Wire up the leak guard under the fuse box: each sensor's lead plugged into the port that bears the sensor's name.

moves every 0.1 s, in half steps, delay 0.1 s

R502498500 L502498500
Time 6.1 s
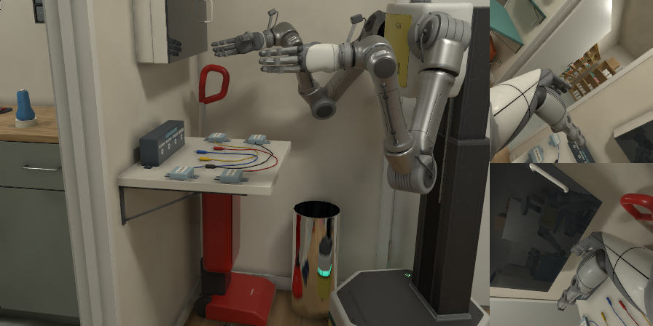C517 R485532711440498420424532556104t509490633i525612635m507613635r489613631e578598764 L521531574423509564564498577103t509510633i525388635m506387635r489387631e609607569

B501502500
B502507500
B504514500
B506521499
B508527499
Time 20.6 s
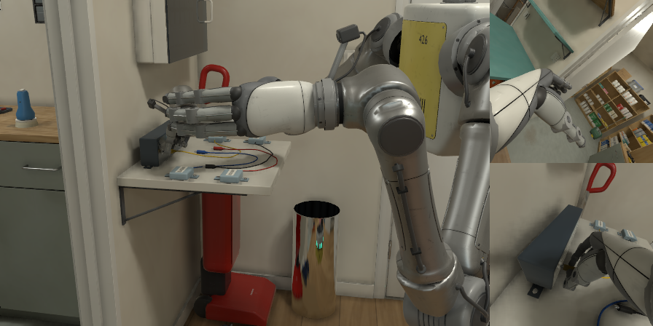C517 R440613640465593508523500597000t518540621i523562623m507549568r489546560e538579625 L487531423425510566566498575103t509510633i525388635m506387635r489387631e575607415

R488498500t504532482
R486498502t504534480
R483498504t504534481
R481498503t504534481
R481498503t505534481i507470478
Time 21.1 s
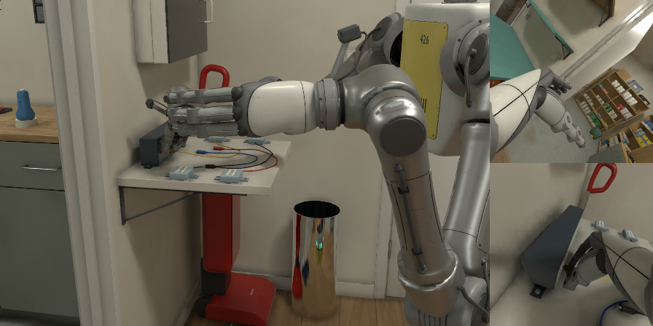C517 R438612640465593508522500597000t518540622i519561622m507548568r489546560e536579624 L488531423425509566566498575103t509510633i525388635m506387635r489387631e575607415

Rt504534481
Rt504534481
Rt504534481
Rt504534481
R493496503t504529484i506474482m500501499
R504496501t503526487i505477485
R508496501t502523489i504479488
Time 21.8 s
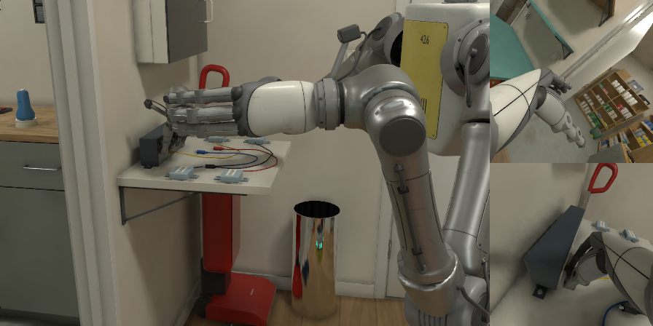C517 R438613640465593508522500597000t518540622i519561622m507549568r489546560e536579624 L487531423425509566566498575103t509510633i525388635m506387635r489387631e575607415

Rt502521490i504481489
Rt502520491i503482490
Rt502519492
Rt501514495i502487494
Rt501514494i501487493
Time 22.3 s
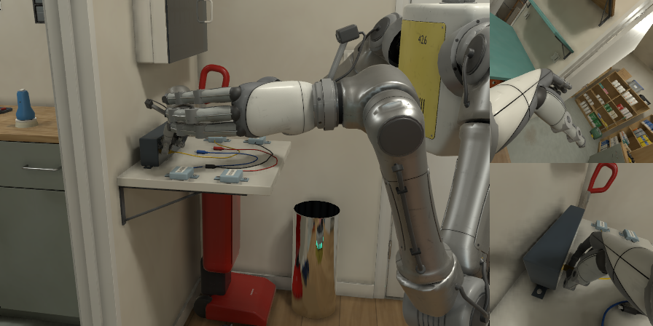C517 R438613640465593508522500597000t518540622i521561623m507549567r489546560e537579624 L487531423425510566566498575103t509510633i525388635m506387635r489387631e575607415

Rt501511496i501489495
R500498500t500504498i501496498
R496498499t500500499i501500500
Ri501501500
Rt500500499
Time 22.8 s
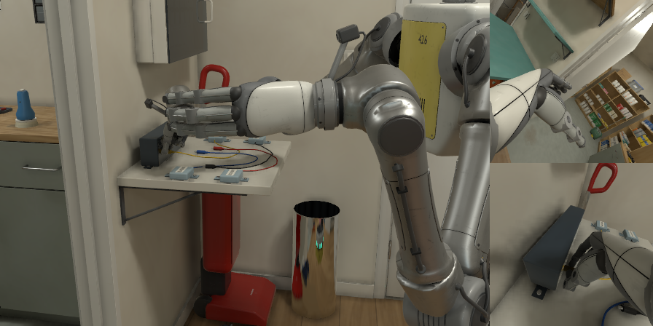C517 R438612641465593508523500597001t518538622i520562623m507549567r489546560e536579624 L487531423425509566566498575103t509510633i525388635m506387635r489387631e575607415

R500500500t500499500i501501499
Rt499497500i500503499
R502498500t499493501i499507500m500499504r500499503
R504496501t499493501i498507501m500499506r500498506e497492506
R510484498t499496500i498504501m500500506r500497507e502492510
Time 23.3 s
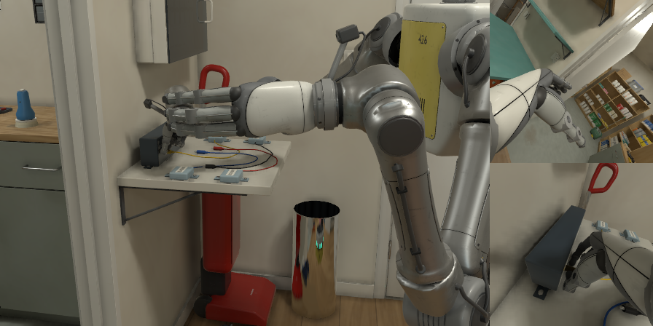C517 R437613641465593508522500597009t517533622i520568623m507548570r489545562e536578624 L487531423425510566566498575103t509510633i525388635m506387635r489387631e575607415

R519472497t500499500m500500506r500499506
R531466493m500499506r500500505
R542462490500498500500m500499505r500500503
R555476486500496500500m500500502r500500502
R570494480500496500500m500500502
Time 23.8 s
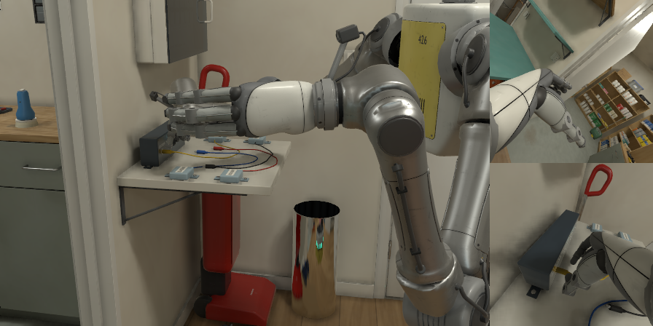C517 R444605639464593508521500598012t516531622i518570624m507547579r489544571e542579629 L487531423425509566566498575103t509510633i525388635m506387635r489387631e575607415

R585512474500494500500
R594520469500492500500e573532523
R596522468500492500500e576528521
R592520469498494500500e573526515
R581518474498494500500e563522509
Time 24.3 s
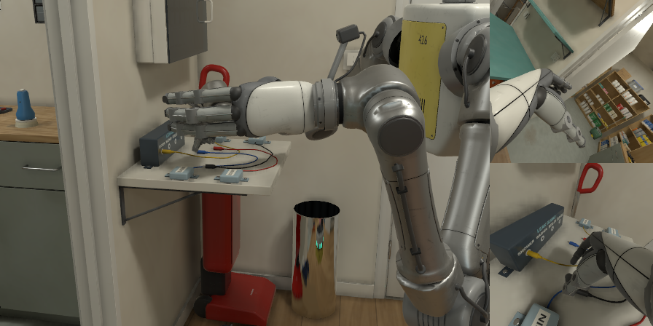C517 R469609631463593506515500599012t516531622i518570624m507547580r489544571e562587635 L487531423425509566566498575103t509510633i525388635m506387635r489387631e575607415

R566516478e553516508
R549512485500496498500e536510505
R534508489
R517504494
hold
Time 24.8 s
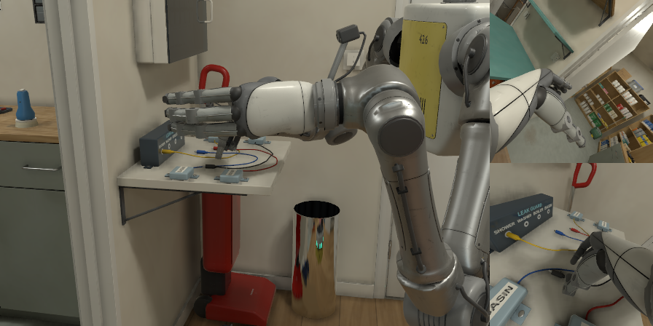C517 R480612627463593504512500599012t516531622i518570624m507547580r489544571e572590636 L487531423425509566566498575103t509510633i525388635m506387635r489387631e575607415

hold
hold
hold
R502498498
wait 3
R496508497500498502500
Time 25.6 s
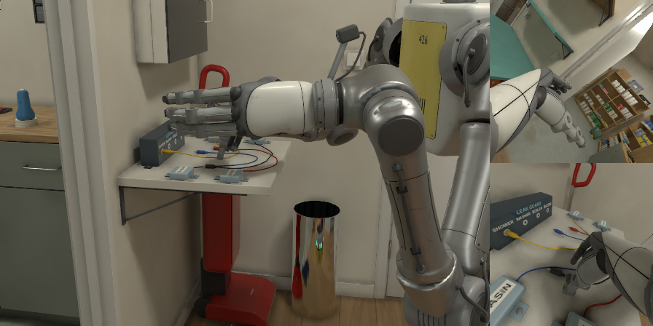C517 R480612627463593504512500599012t516531622i518570624m507547580r489544571e572590636 L487531423425510566566498575103t509510633i525388635m506387635r489387631e575607415

R491518495500496502500
R491522495500496500500
R492520497500496500500
R496518497
R500516498
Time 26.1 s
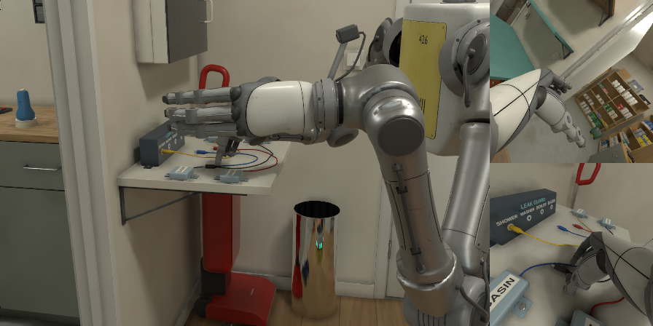C517 R478617626463593503509500600012t516531622i518570624m507547580r489544571e572592635 L487531423425510566566498575103t509510633i525388635m506387635r489387631e575607415

R502514498
R502512500
R502506500
R502502500
hold
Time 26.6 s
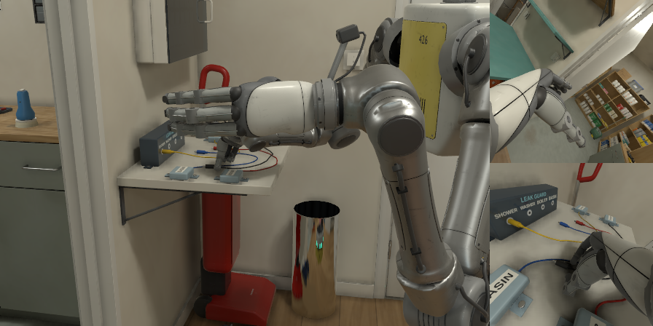C517 R478621626463593503509500600012t516531622i518570624m507547580r489544571e573592634 L487531423425510566566498575103t509510633i525388635m506387635r489387631e575607415

hold
Rt501502500i500498500
R500498500t501505500i500495500
Rt501505500
Rt501505500i501495500
Rt501505500i501495500
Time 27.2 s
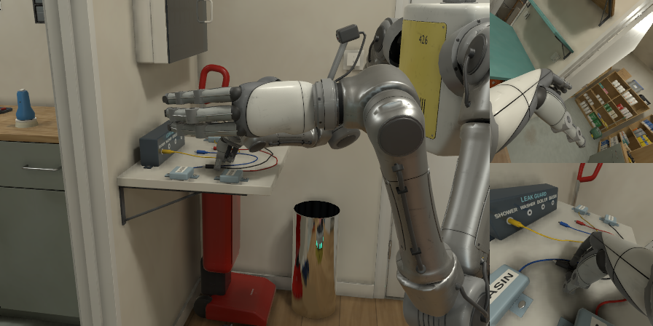C517 R478621626463593503509500600005t517535622i518566624m507547580r489544571e572592634 L487531423425510566566498575103t509510633i525388635m506387635r489387631e575607415

Rt501505500i501495500
Rt501505500i500495500
Rt501505500i500495500
Rt501505500i500497500
R502496500t501508496i502491495m500500499r500500499
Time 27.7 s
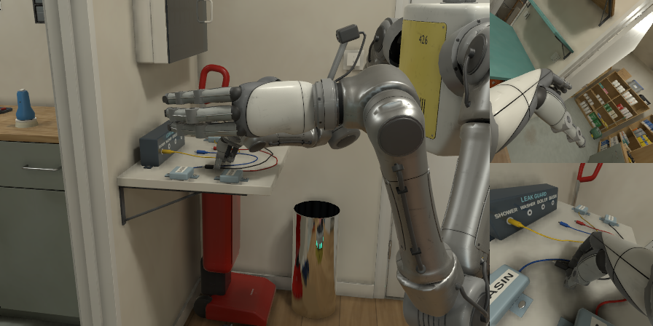C517 R478621626463593503509500600000t518542623i519560625m507547580r489544571e572592634 L487531423425510566566498575103t509510633i525388635m506387635r489387631e575607415

R502488500t501511496i502488494m500500496r500500497e493492507
R502478500t501506498i501493497
R495470503m500500497r500500497
R489466508t500505498i501494498
R480458515t500507498i501493497m500500499
